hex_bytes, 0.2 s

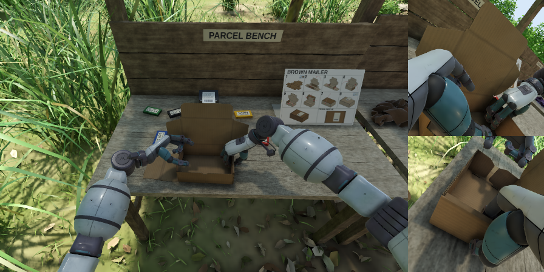R 134 732 535, 0 100 0, -100 0 10, 3, tips 22 52 149, 29 75 154, 5 76 154. L -69 637 523, 94 33 -12, -18 17 -97, 50, tips 21 -10 153, 21 -106 154, 9 -54 93. Base. Head 0 46. Camera 765, 0 72 70, 100 0 0

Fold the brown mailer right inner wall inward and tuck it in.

800800800800800800FEC8008008008008008008008008008848278F4706662A0496B80080080080C80A800800800800800800800800800
